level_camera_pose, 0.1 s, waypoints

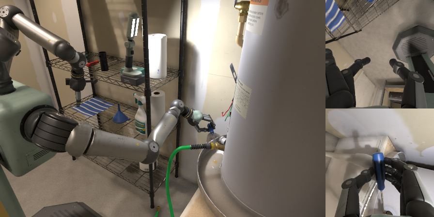R 265 671 1001, 81 59 3, 59 -81 6, 18, tips 0 -19 144, 23 16 146, 0 17 146, -23 17 146. L -448 489 990, -26 95 19, 35 27 -90, 45, tips 0 33 145, 23 -103 129, 0 -30 146, -23 -101 131. Camera 1355, 0 48 88, 100 0 0
R566668500581559503559419506018t500500500i500500500m500500500r500500500 L388622498474595519535527410045t500500500i500500500m500500500r500500500

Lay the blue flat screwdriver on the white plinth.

R566668502582558504557418506004t500529485i500485494m500484494r500484494 L388622498475595519535527410045i500500501r500497498
